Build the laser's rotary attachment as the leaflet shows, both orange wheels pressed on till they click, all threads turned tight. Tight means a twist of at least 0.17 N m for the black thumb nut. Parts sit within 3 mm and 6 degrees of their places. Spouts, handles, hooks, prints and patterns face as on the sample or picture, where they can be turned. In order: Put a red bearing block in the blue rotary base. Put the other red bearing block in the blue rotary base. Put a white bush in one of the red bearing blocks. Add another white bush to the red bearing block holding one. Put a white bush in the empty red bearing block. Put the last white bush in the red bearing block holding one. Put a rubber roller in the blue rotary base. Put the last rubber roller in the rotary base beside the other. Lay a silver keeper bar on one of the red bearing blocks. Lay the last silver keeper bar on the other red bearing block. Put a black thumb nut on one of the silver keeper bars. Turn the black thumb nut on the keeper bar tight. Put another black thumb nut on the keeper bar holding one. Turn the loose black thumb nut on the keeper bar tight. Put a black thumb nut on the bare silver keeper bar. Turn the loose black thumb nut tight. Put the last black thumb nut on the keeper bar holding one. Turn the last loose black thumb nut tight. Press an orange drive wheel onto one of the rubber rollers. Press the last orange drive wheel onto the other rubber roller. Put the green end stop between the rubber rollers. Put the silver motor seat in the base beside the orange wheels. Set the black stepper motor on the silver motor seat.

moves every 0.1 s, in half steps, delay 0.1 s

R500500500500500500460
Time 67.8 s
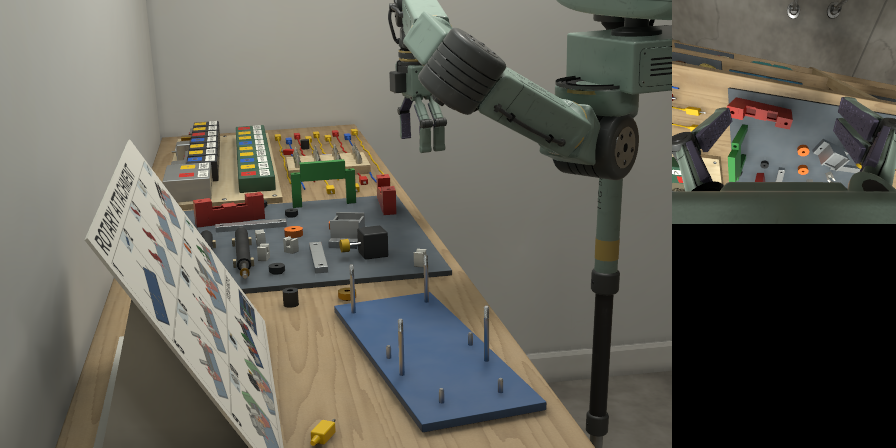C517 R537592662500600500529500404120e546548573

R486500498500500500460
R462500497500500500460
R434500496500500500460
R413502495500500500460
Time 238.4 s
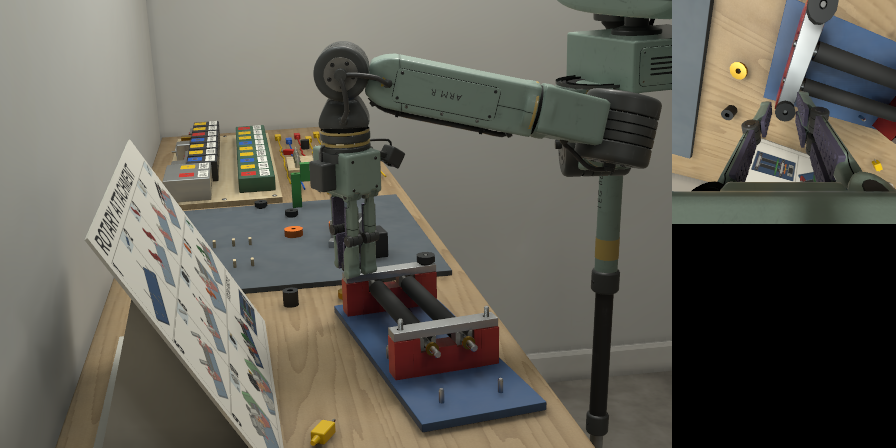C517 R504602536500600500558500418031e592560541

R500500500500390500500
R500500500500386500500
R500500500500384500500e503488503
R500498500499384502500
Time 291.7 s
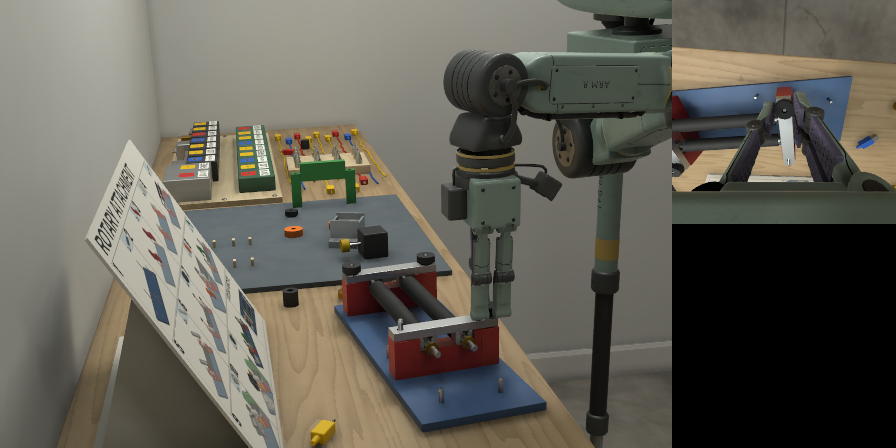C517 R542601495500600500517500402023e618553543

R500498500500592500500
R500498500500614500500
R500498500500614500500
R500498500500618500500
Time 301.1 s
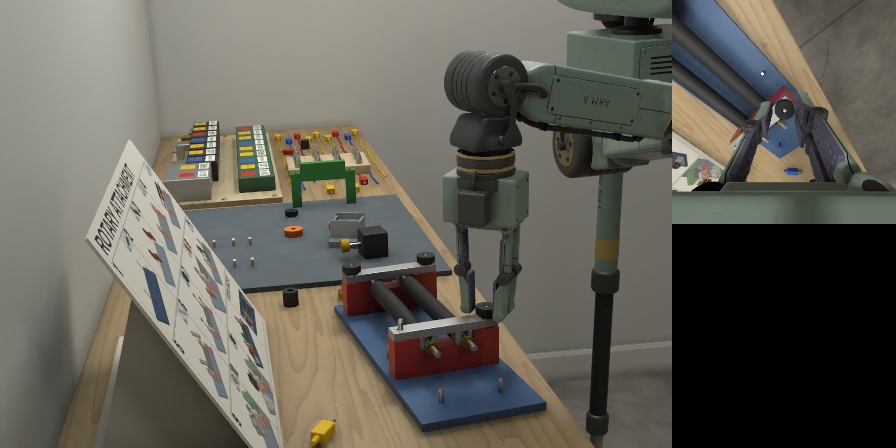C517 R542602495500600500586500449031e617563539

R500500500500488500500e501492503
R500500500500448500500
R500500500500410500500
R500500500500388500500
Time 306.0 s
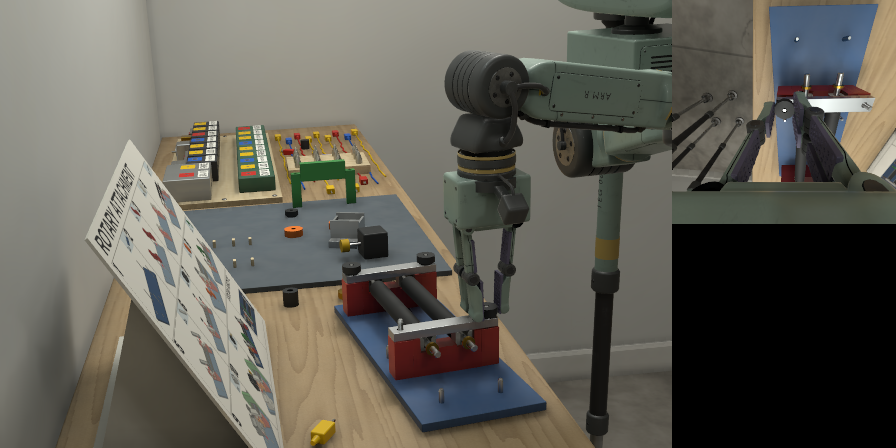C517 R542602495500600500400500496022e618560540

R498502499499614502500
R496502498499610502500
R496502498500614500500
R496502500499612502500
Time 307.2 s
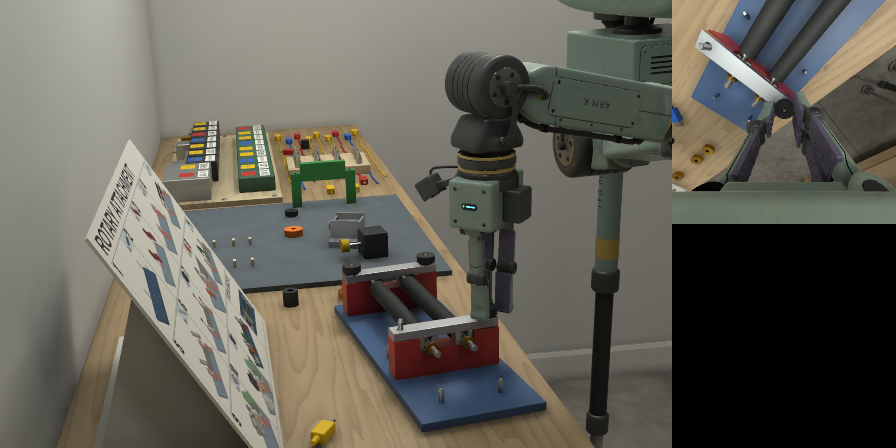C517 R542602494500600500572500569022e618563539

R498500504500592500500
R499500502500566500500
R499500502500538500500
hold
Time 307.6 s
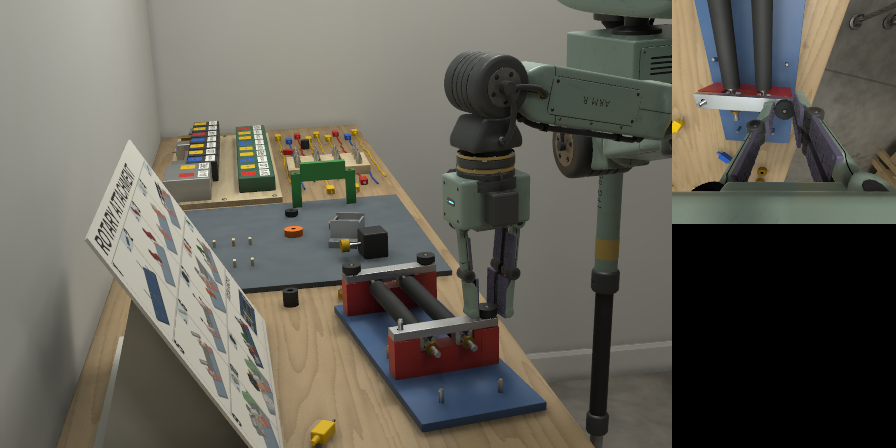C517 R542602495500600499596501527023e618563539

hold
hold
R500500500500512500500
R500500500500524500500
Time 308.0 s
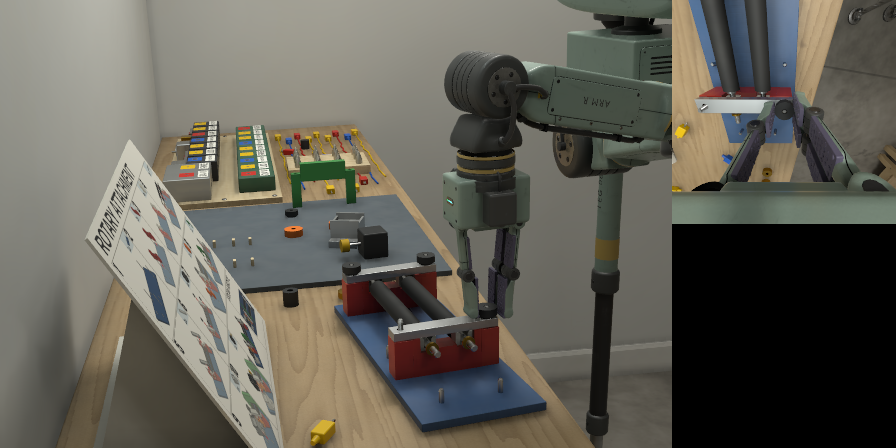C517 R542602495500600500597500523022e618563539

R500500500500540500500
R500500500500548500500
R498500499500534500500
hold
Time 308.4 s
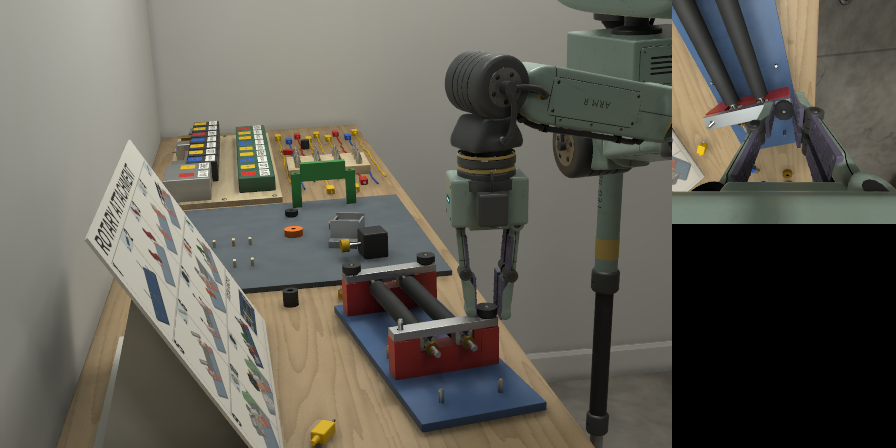C517 R542602495500600500600500497022e618564539

hold
hold
R498500499500502500512
hold
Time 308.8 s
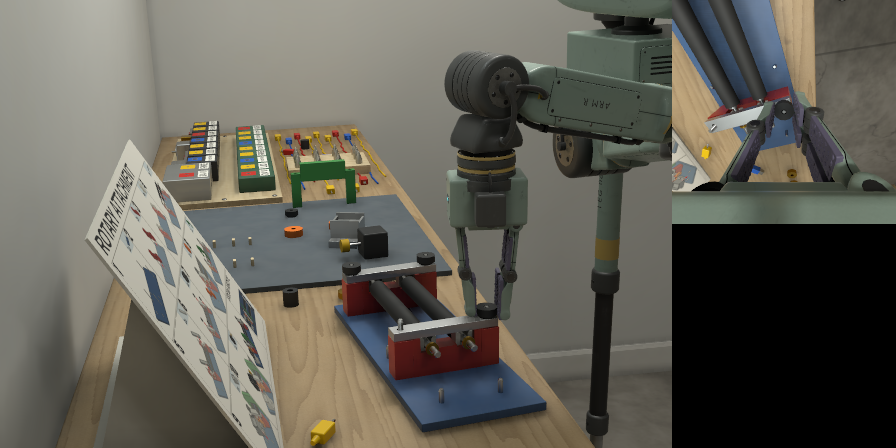C517 R542602495500600500600500496024e617564539

hold
hold
hold
hold
R498488504500498500500
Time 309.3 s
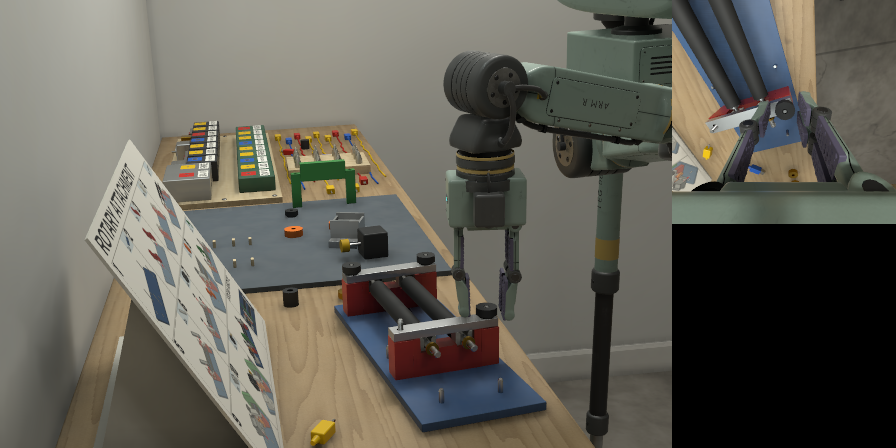C517 R542602495500600500600500495034e617564539

R498466510500496500500
R489456530500486500500
R476466561500474500500
R466482583500466500506
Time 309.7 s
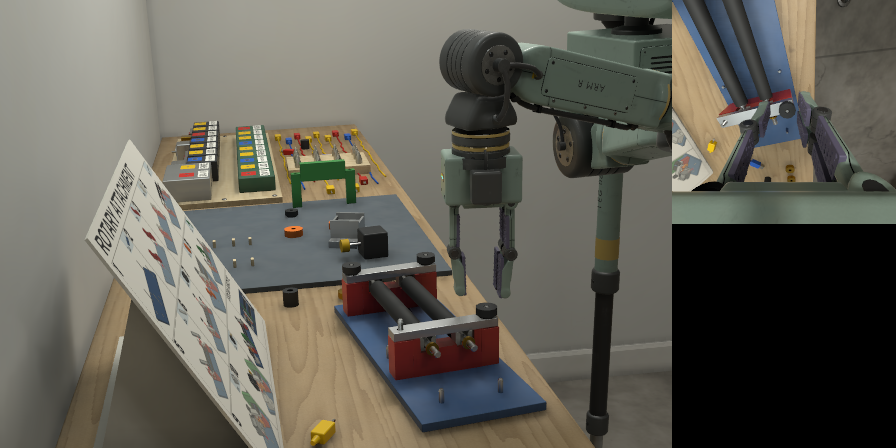C517 R539595501500600500600500505034e617560540

R465492591500462500500
R465500591502460501500
R465504591502460501500
R464504593502460501500
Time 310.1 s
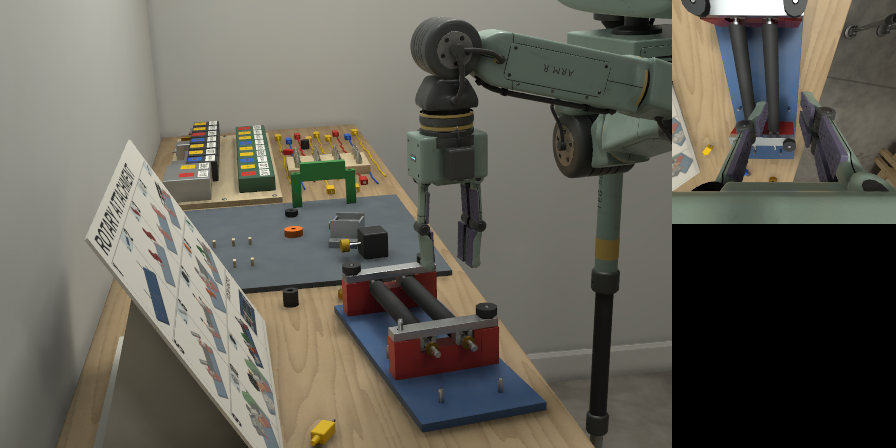C517 R532594520500600499594501533040e617557541

R464504593502460501500
R463504595502460501500e479474508
R465504591502462501500e476470509
R464504593502460501500
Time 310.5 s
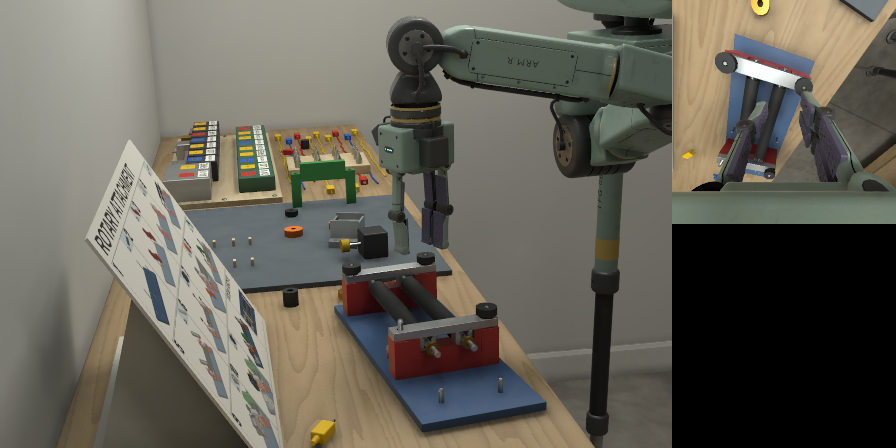C517 R524595540500600499581501558040e613552543

R463504591502460501500
R463504591502462501500e456500501
R464504593502462501500e451506498
R464504593502460501500e448498504
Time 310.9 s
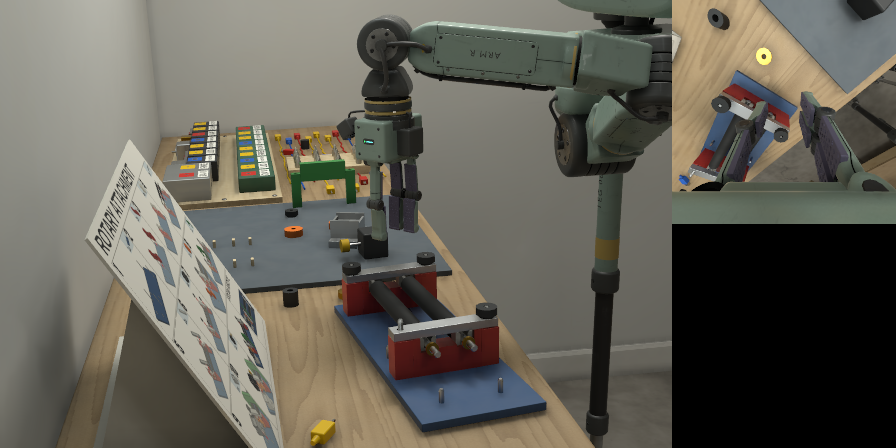C517 R517596559500600500562501578040e605550544

R464502593500460500500e442502503
R464504593500460500500e438500508
R464506593502460501500e435504509
R465504590502460501500e434506511
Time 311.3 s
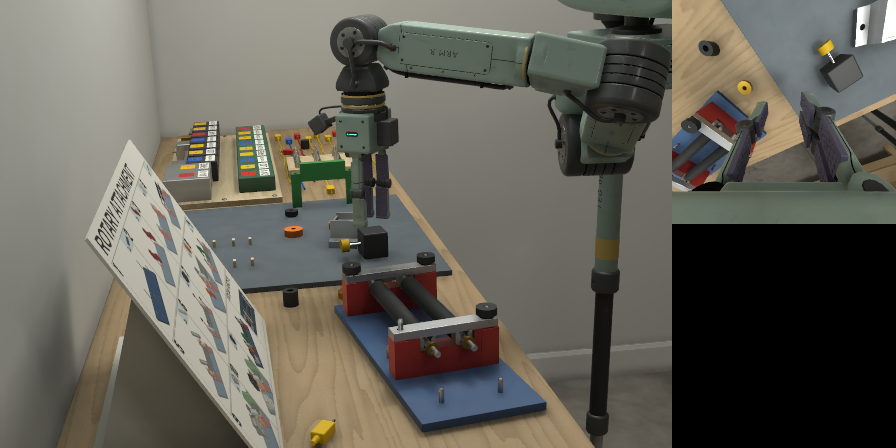C517 R509597578500600499537501593040e592549545

R464502593502460501500e432500516
R463504591502460501500e426506520
R463504591502462501500e425502526
R464504593502460501500e422508529
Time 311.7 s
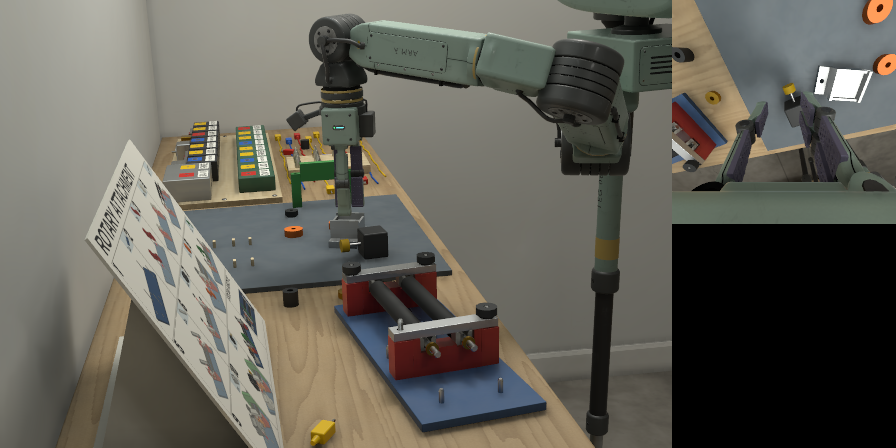C517 R502598598500600500509500600040e577550550

R465504591500460500500e425508533
R465504591500460500500e428500541
R465504590500462500500e429502543
R465502591501462503500e427508547
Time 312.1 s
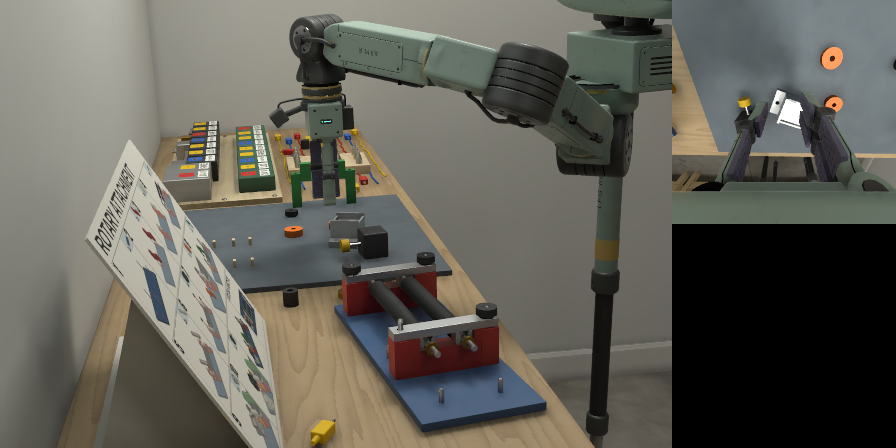C517 R494598617501600499481501598040e561550558

R465504591501460503500e432502551
R464504593502460501500
R465504591500462500500e436502562
R465508591499462502500e435516564
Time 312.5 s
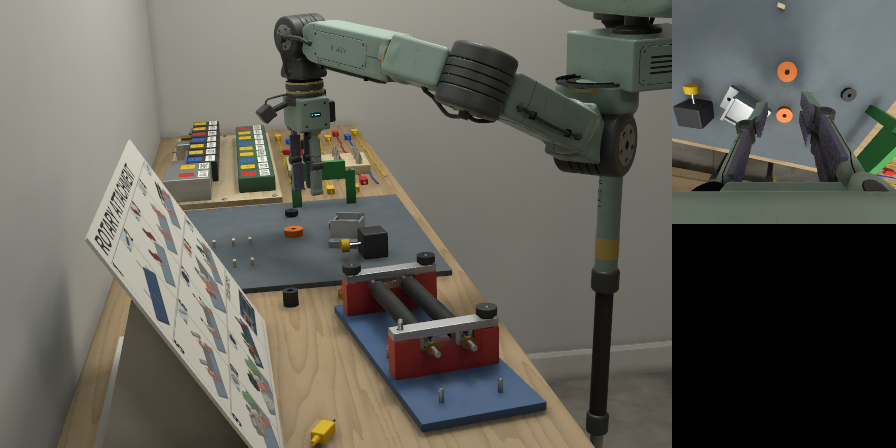C517 R487599636500600500454501589040e547550570

R463514591501460503500e441514566
R467518582501464503500
R473522573502470501500
R479530554502478501500
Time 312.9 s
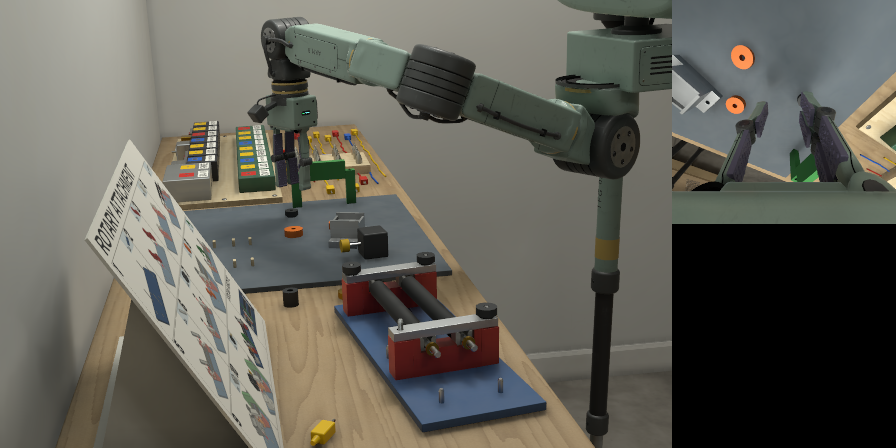C517 R480603654500600499433501574040e536552584

R485538535502484501500
R492534518499490502500
hold
hold
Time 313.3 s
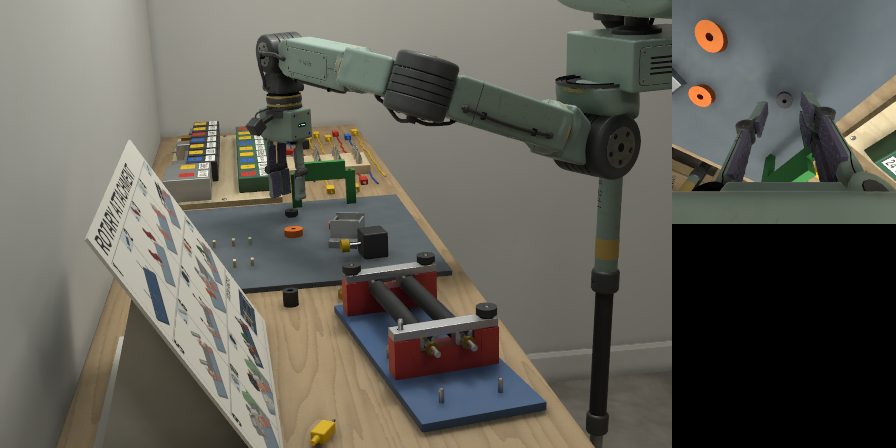C517 R478609659500600499427501569040e533554588

hold
R500500500
R500510500
R500528500
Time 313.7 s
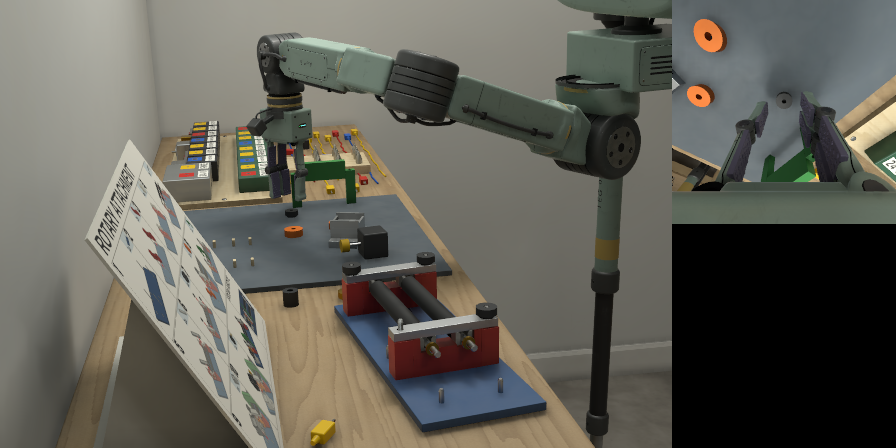C517 R478609659500600499427500569040e533554587

R500538500
R500538500
R500526500
hold
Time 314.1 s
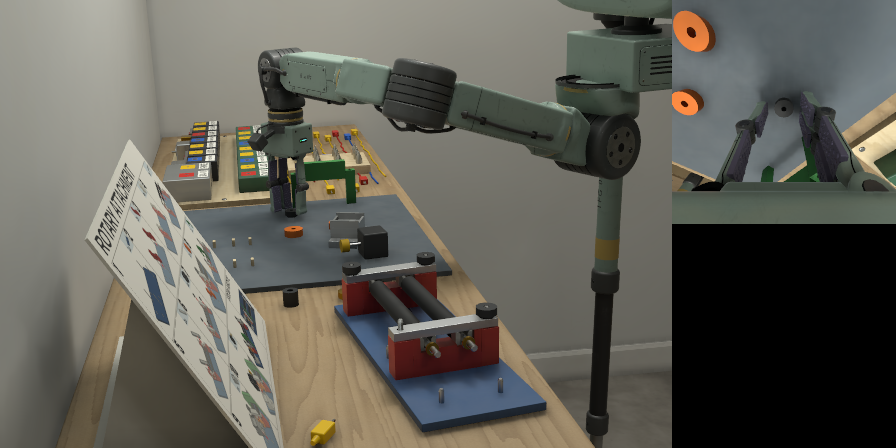C517 R478616659500600499427500569040e532557587

R500502500
R500500500500502500478
hold
hold
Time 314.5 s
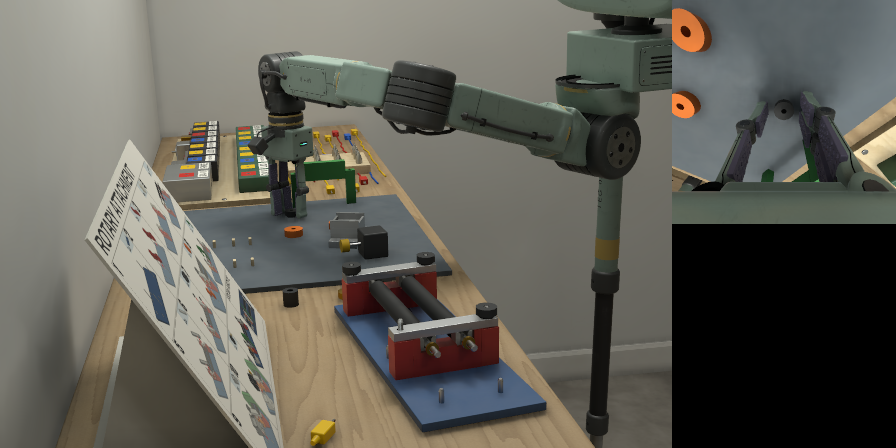C517 R478617659500600499428500569035e532558587

hold
hold
hold
hold
R500500500500500500494
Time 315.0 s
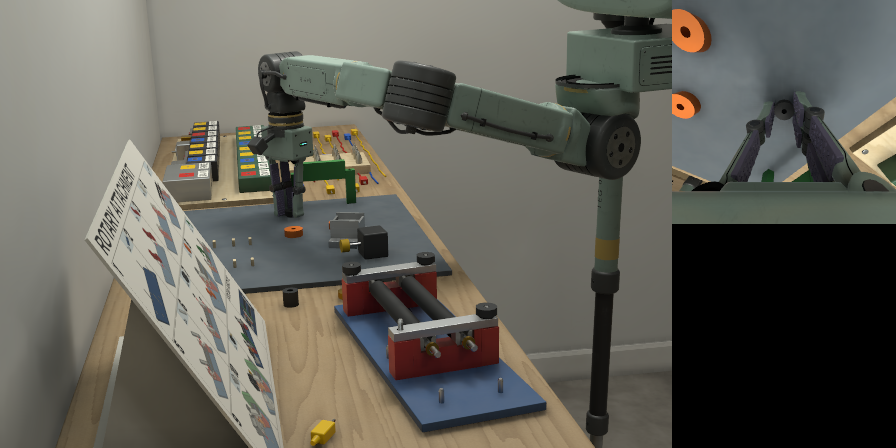C517 R478617659500600499428500569023e532558587

hold
hold
hold
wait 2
R501474498500498500500
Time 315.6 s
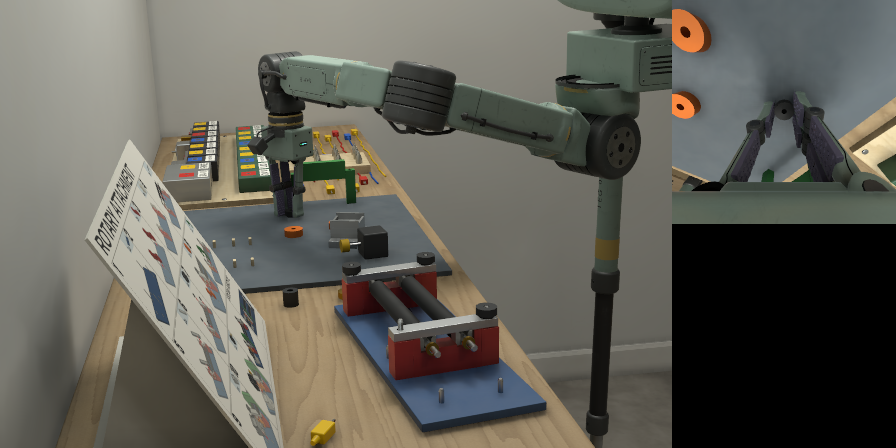C517 R478617659500600499428500569023e532558587

R503448493500494500500
R508434466502484501500
R514438438500474500500
R518452418501466498500e540492443
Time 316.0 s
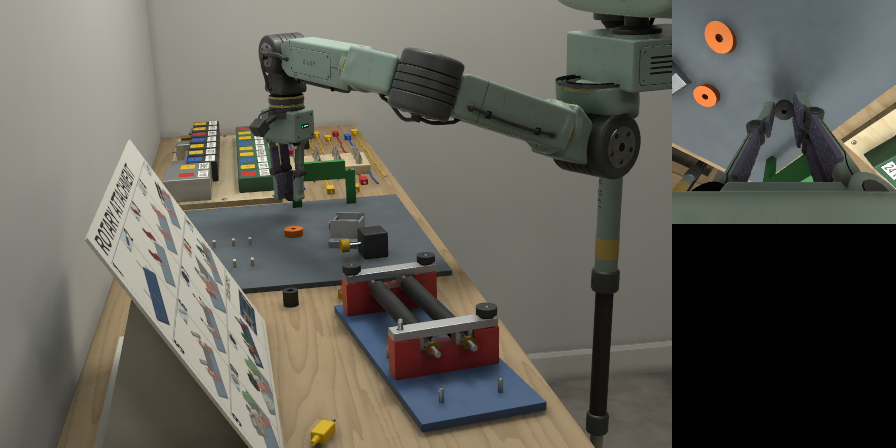C517 R479605652499600500421499561023e537552583

R520470413501462498500e538512438
R519488412501460498500e540512439
R519492410498460499500e549498443
R520492413498462499500
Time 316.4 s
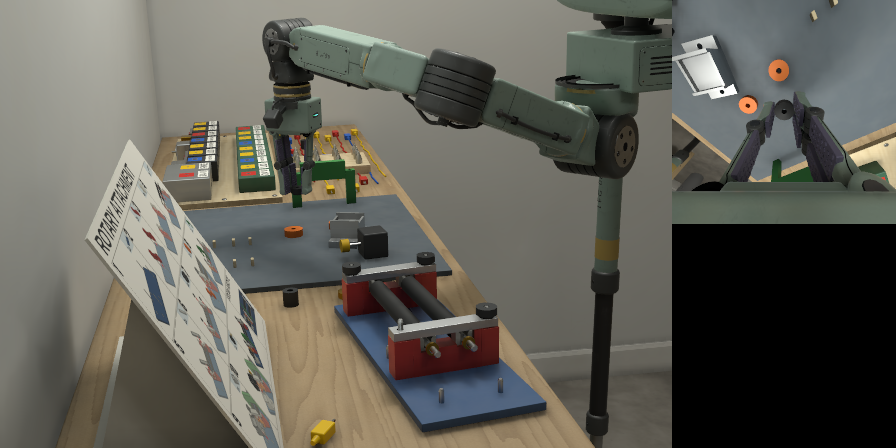C517 R484601634499600500407499537023e546553569

R520494413498462499500
R521494411501460498500
R519494410501460498500
R519494412500462500500
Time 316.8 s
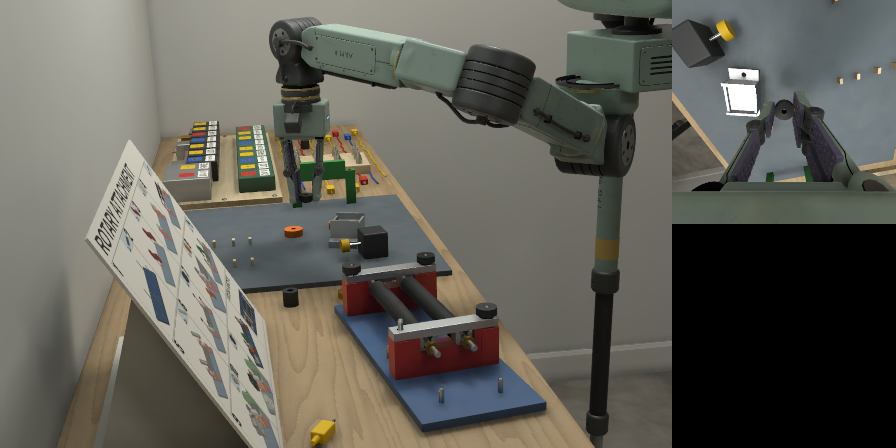C517 R488599616500600500400500510023e558551560

R520494413498462499500
R521494411498460499500
R520494413500460500500e552500470
R519494410500460500500
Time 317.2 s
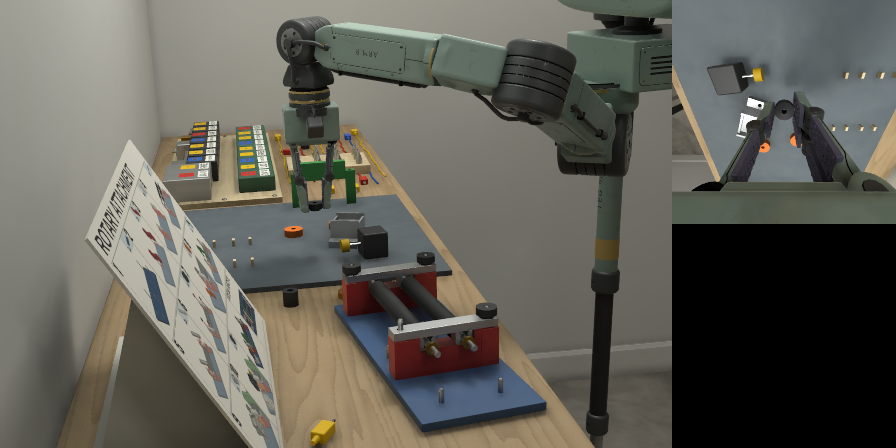C517 R492598597499600500402499481023e570550553

R519494412500462500500
R520494413498462499500
R520494413498462499500
R520494415500462500500
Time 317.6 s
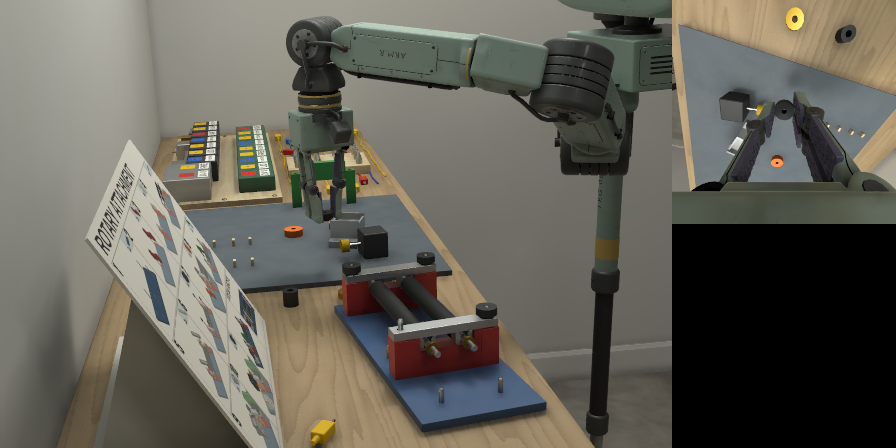C517 R496597579500600500411500454023e581549549

R519496412500462500500
R520496413500462500500
R520494413498462499500
R520492413498462499500e527502492
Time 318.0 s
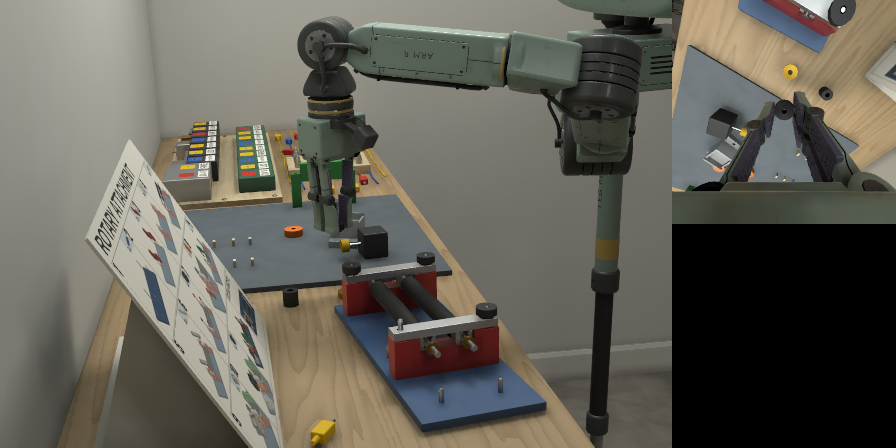C517 R501595560500600500427500431023e589548546

R518494414498462499500
R519496410500460500500
R521494411500460500500
R520494415500462500500
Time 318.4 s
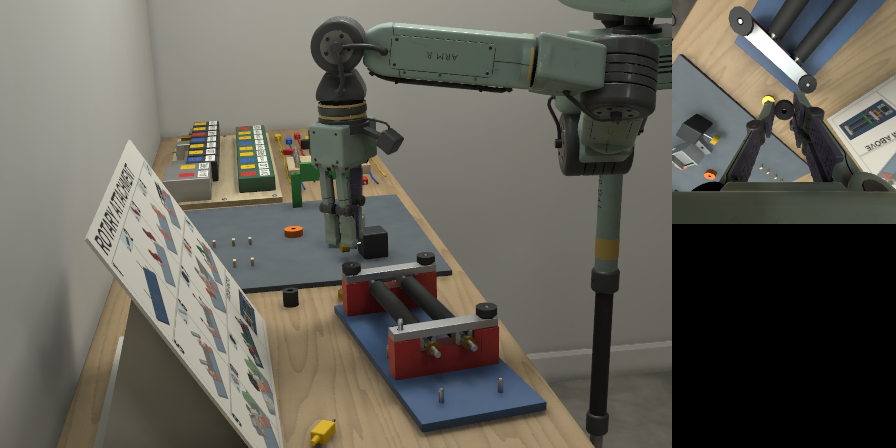C517 R505594542500600501449500414023e594549545

R520494413498462499500
R521494411498462499500
R521494411498460499500
R519494412500460500500
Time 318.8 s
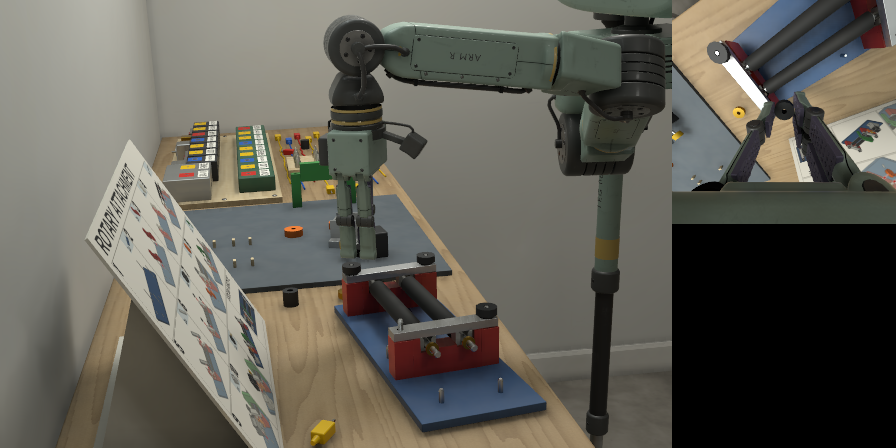C517 R509593523500600501476501403023e595548545

R518496414500462500500
R519496412498462499500
R520496413497462501500
R520498415497462501500
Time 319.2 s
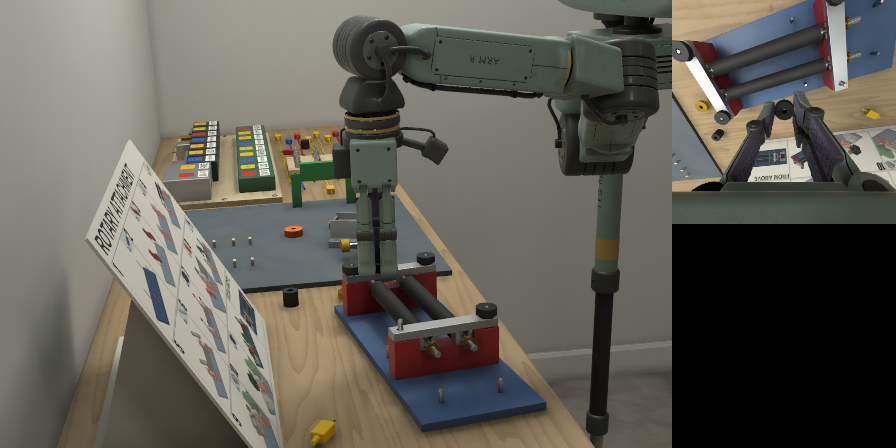C517 R513592505500600501503501400023e592550545

R518502418498464499500
R514510432498470499500
R510514446498476499500
R506524466498484499500
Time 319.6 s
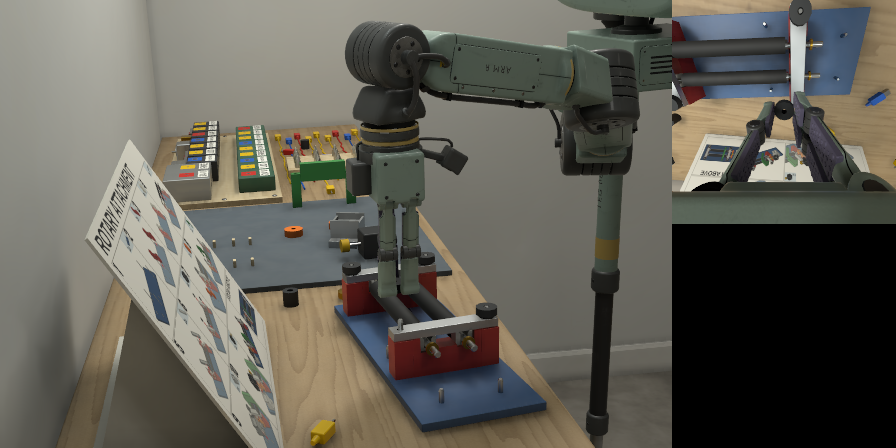C517 R517593490500600501526501403023e585553545

R504530480498490499500
R501522492
hold
hold
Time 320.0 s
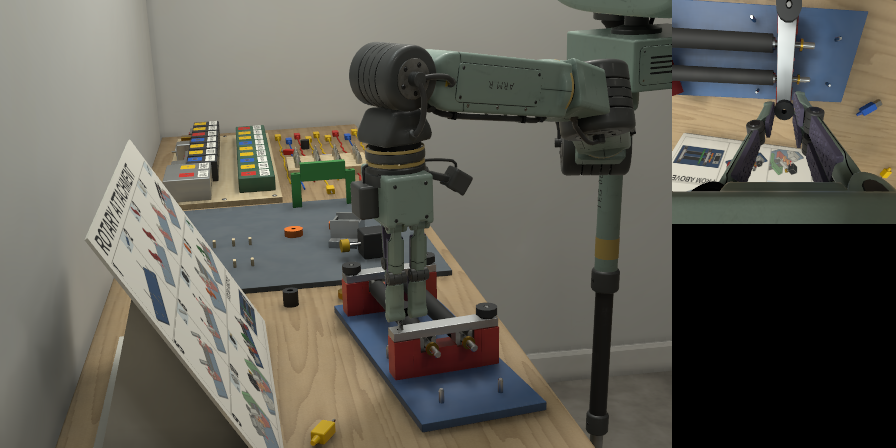C517 R517598488500600500530500405023e585555544

hold
hold
R500502500
R500504500
R500508500
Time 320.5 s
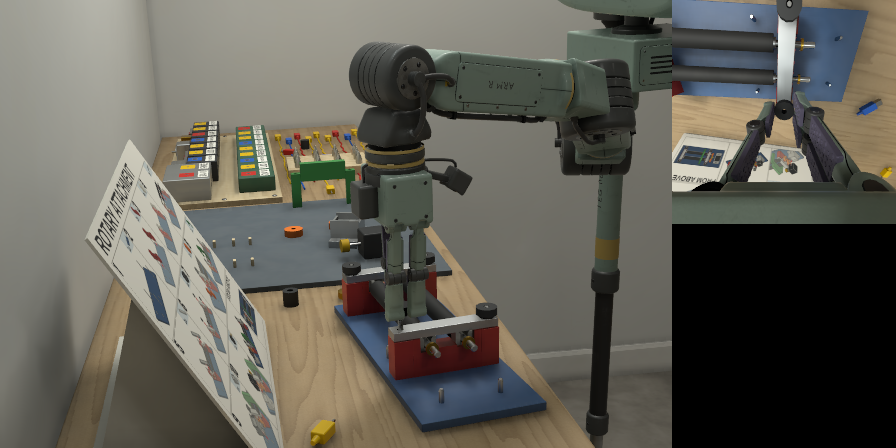C517 R517598488500600500530500405023e585555544

R500508500
R500510500
R500510500
R500510500
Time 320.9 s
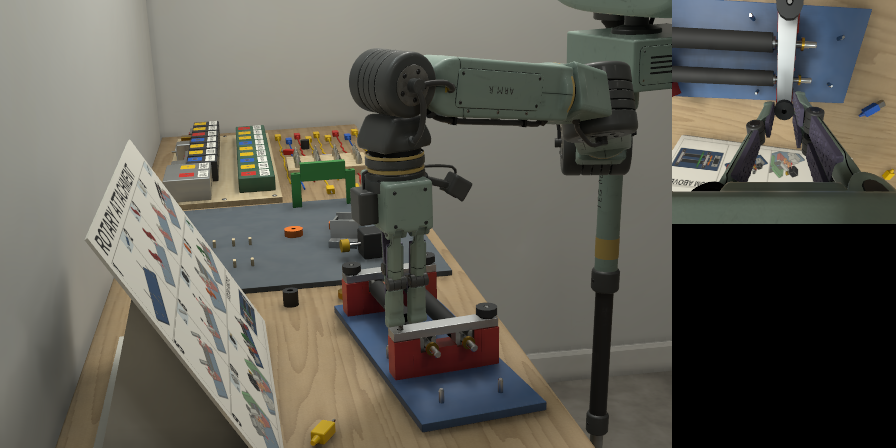C517 R517600488500600500530500405023e586556544

R500510500
R500508500
hold
hold
R500502500500546500500
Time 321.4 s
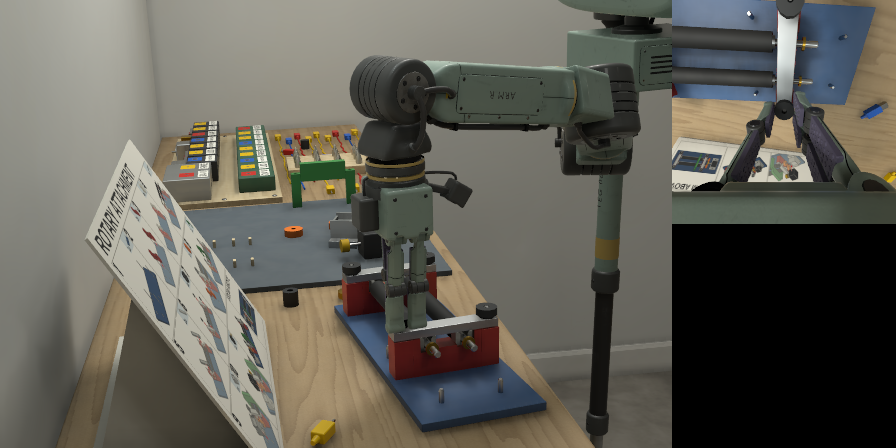C517 R517601488500600500530500405023e586556544

R500502500500594500500
R500502500502614501500
R500502500502614501500
R500502500500612500500
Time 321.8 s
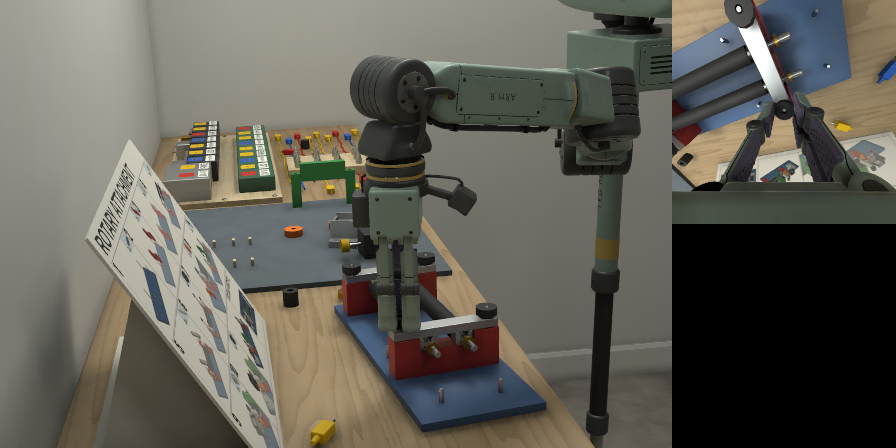C517 R517601488500600500468500405023e586558543

R500502500500614500500
R499502502500616500500
R499502502500616500500
R499502502500614500500
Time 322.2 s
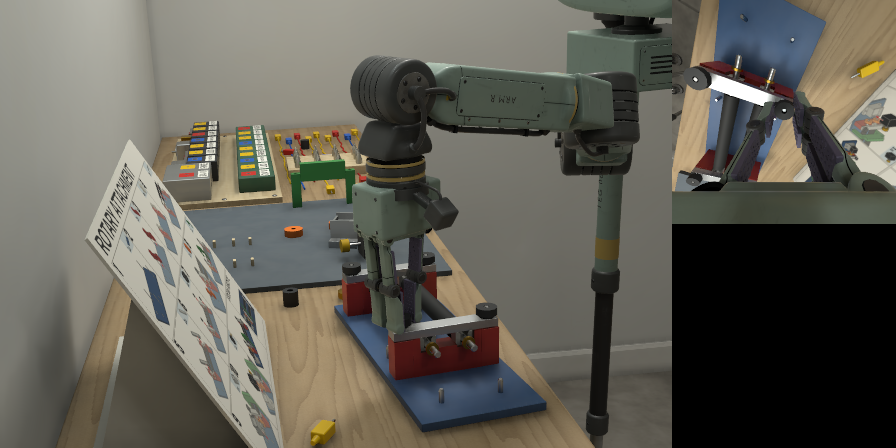C517 R517601488500600500408500460023e587559543

R499502502502614501500
R499502502502614501500
R499502502500616500500
R499502502500616500500
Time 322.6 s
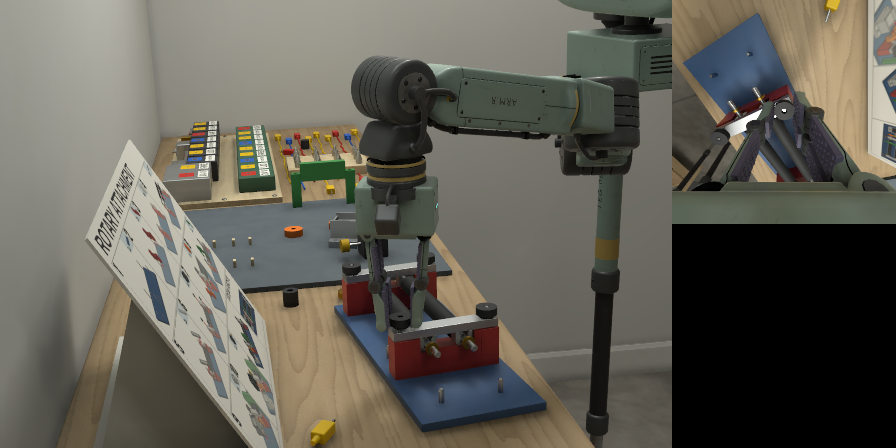C517 R517601488500600500408500540023e587560542

R499504502500614500500
R499504502501614498500
R499504502501616498500
R499504502500614500500
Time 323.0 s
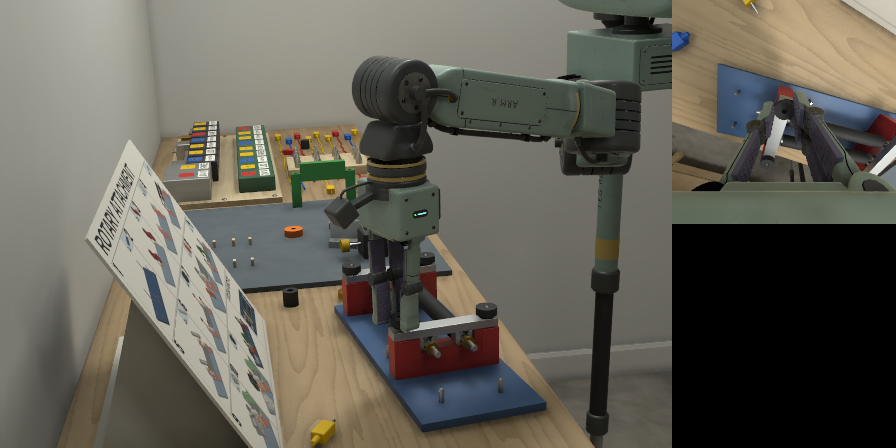C517 R517601488500600500467500594023e586561542

R499504502502616501500
R499504502501614498500
R499504502501616498500
R499504502500614500500
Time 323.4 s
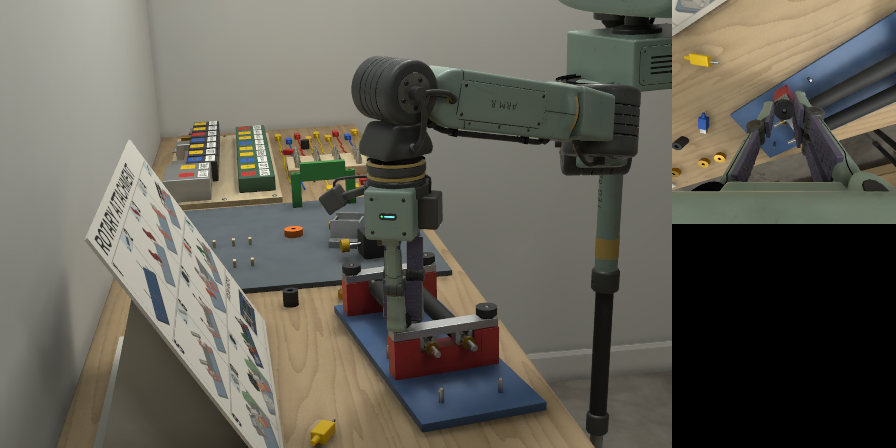C517 R517601488500600499548500588023e586562542

R499504502502616501500
R499504502500618500500
R499504502500616500500
R500504500501616498500
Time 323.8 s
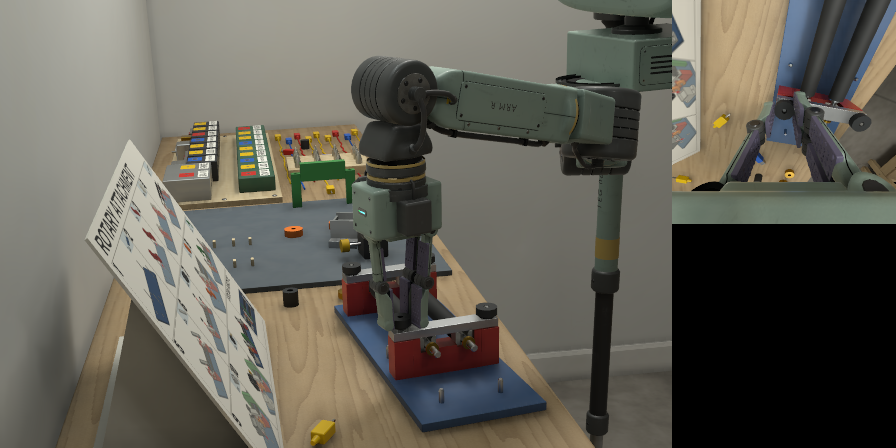C517 R517601488499600499597501524023e587563541

R500504500501608498510
R500504500500574500508
R500502500500534500500
hold
